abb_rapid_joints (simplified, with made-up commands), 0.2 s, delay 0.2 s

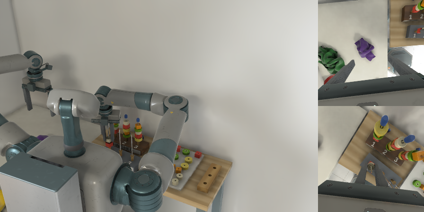R joints 98 -4 -91 93 -92 86 -103, 530 181 106, 16 6 -98, 35 -94 0, 26. L joints -8 117 16 112 117 -86 27, 446 495 229, 0 0 -100, 0 -100 0, 128. Torso joints 610. Base. Camera -693 -616 1090, 80 35 -49, 40 -91 1
T_ROB_R: MoveAbsJ [98.5,-4.1,-90.6,92.8,-91.7,85.9,-103.2], v10, fine, tool0;
T_ROB_R: g_MoveTo 26.3;
T_ROB_L: MoveAbsJ [-7.9,116.7,15.7,112.2,116.9,-86.0,26.9], v10, fine, tool0;
T_ROB_L: g_MoveTo 128.0;
Set_torso [609.7];
Set_base [0.0,0.0,0.0];

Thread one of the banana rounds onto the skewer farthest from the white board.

T_ROB_R: MoveAbsJ [97.9,-4.1,-91.1,92.7,-92.2,85.5,-103.3], v20, fine, tool0;
T_ROB_R: g_MoveTo 39.3;
Set_base [0.0,0.1,0.0];
